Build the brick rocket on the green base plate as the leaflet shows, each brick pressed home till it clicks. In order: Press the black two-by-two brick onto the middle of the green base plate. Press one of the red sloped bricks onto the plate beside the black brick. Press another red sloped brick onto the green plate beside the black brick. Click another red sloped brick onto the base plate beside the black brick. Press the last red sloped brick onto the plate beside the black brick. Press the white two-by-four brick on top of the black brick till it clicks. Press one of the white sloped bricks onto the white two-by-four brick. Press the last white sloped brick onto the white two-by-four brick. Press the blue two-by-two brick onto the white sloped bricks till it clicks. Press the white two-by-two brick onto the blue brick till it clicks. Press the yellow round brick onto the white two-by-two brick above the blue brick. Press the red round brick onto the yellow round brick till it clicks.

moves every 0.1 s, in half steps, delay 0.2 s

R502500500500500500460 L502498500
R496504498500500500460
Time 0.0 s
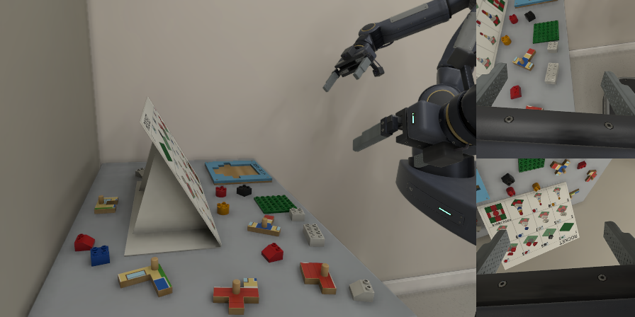C516 R580509495447561441546463419110e677443499 L569532381474553581596524516110e640448347

R487512495502498500460
R477526488506492501460
R464542482512486503460
R460546482516480502472
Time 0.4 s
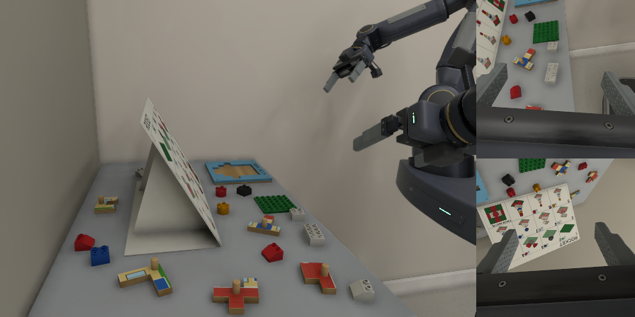C516 R578512494447562441547464420082e675443500 L569532380474553581596524516110e640448348

R462542484521474504500
R468536485523472504500
R472534487524472503500
R473532489524472503500
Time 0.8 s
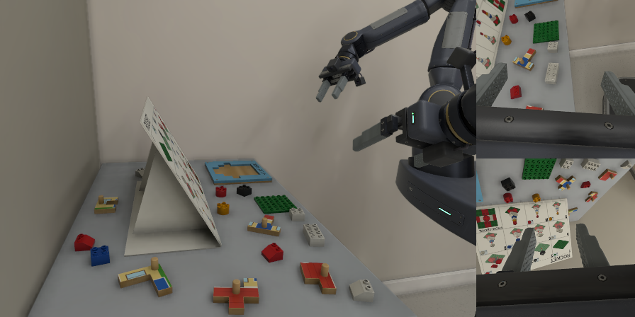C516 R569522490458570442564477426047e660442509 L569532381474553581596524516110e640448348

R473532489523472504500
R472532487523472504500
R472532487523472506500
R471534489525472505500
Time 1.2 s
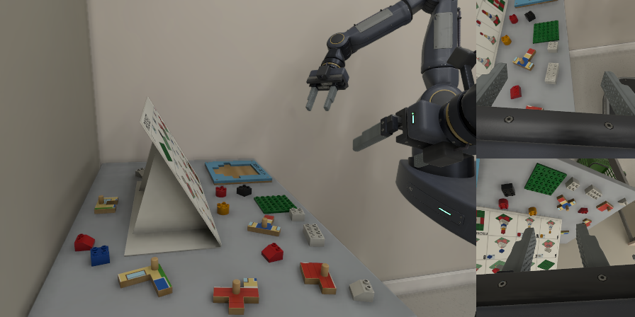C516 R563529487467578446577489437047e651443513 L569532381474553581596524516110e640448348

R471534489524472503500
R471532489523472504500
R473530489523472504500
R473530489523472504500
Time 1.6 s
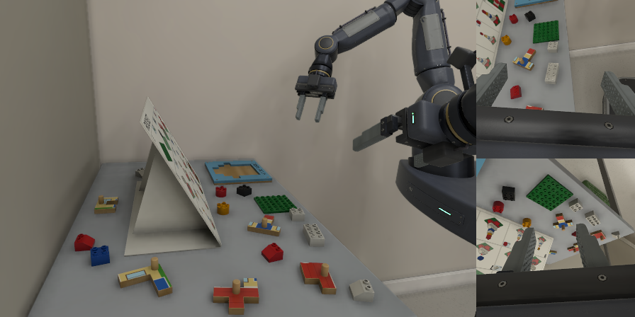C516 R555538484476587456590503457047e635445516 L569532381474553581596524516110e640448348

R471532489523474504500
R469532491524474503500
R469532491524472503500
R471532489523472504500
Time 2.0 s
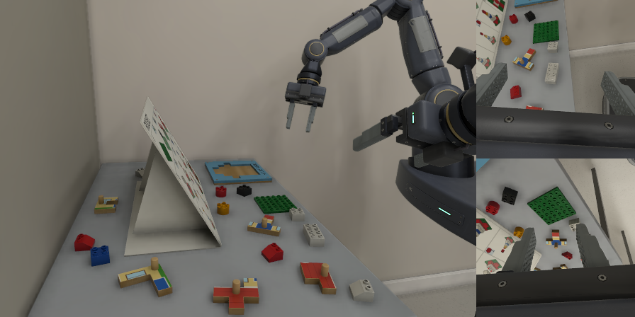C516 R548545482482593468597511479047e623448515 L569532381474553581596524516110e640448348

R471532489523472506500
R469530491525472505500
R469530491524472503500
R469532489523472504500
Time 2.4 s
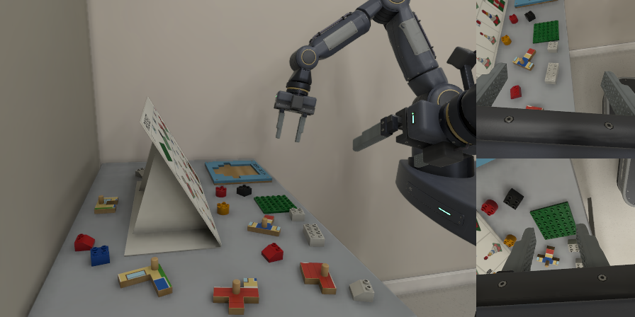C516 R542551480485597479599515500047e615451512 L569532381474553581596524516110e640448348

R467532491523472504500
R467530491523472504500
R469528491523472504500
R469530491524470503500
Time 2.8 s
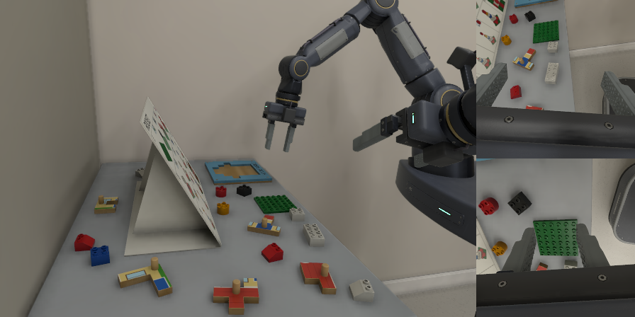C516 R535559478486599494596515524047e604455506 L569532380474553581596524516110e640448348

R469530491525472505500
R469530491523472506500
R467530491523472504500
R465532490524472503500
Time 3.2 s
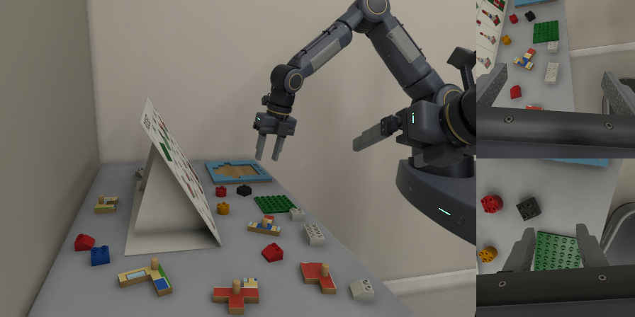C516 R527565476483598508588512547047e595459498 L569532380474553581596524516110e640448348

R465536490524472503500
R463542488521474504500
R461550490517480504500e460548468
R469552493510488503500e463548478
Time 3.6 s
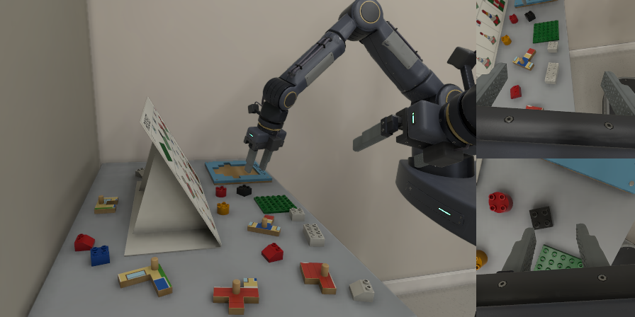C516 R519573473478595521575503566047e587466488 L569532380474553581596524516110e640448348

R482552500e472540485
R494538503
R500526504
R500514502
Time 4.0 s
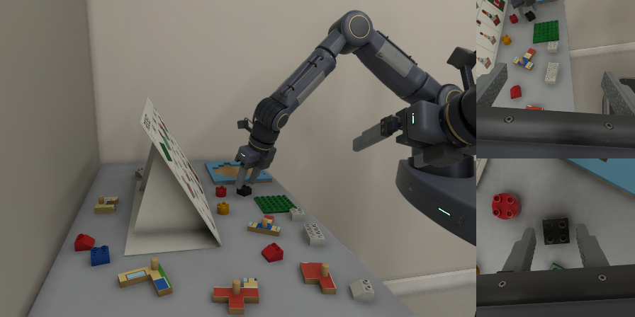C516 R513585472475593525570500571047e579476482 L569532380474553581596524516110e640448348

hold
hold
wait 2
R502498502
R504496502
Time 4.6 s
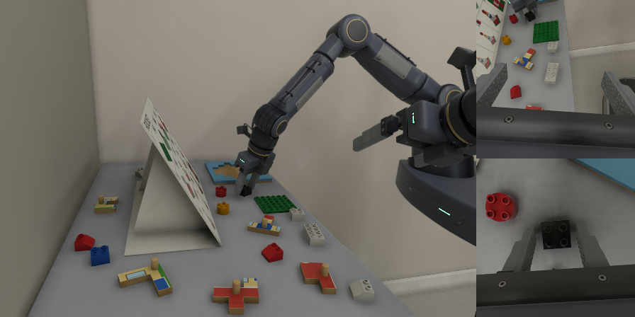C516 R513587472475593525570500571047e578478482 L569532380474553581596524516110e640448348

hold
hold
R502498502500498500460
R502498502500498500460
R502498502500500500460
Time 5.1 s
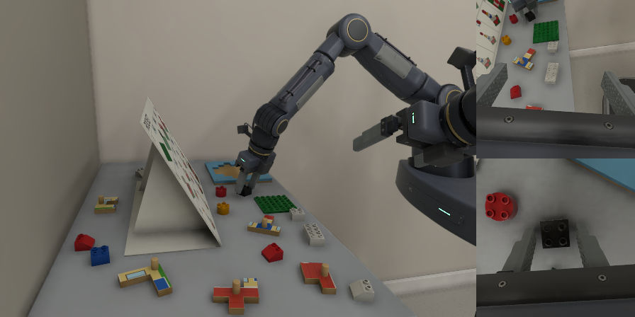C516 R513587472475593525570500571047e579477482 L569532380474553581596524516110e640448348

hold
R500500500500500500460
R502500500500500500469
hold
